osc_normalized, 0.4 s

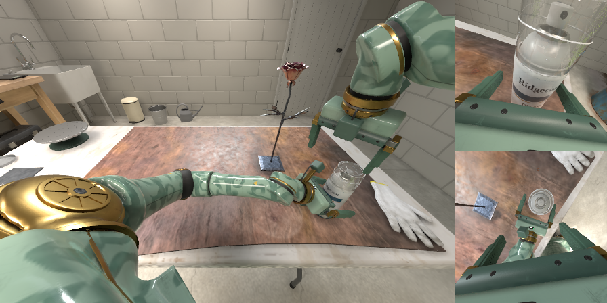R 574 74 1003, 20 -2 -98, -9 -100 0, 110. L 637 29 824, 75 -55 -36, -59 -81 0, 110. Camera 201 61 1226, 55 56 -62, 71 -71 0

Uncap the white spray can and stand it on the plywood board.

[0.000, 0.001, 0.000, 0.000, 0.000, 0.000, -1.00, -0.001, -0.003, 0.002, 0.010, -0.009, 0.000, -0.27]
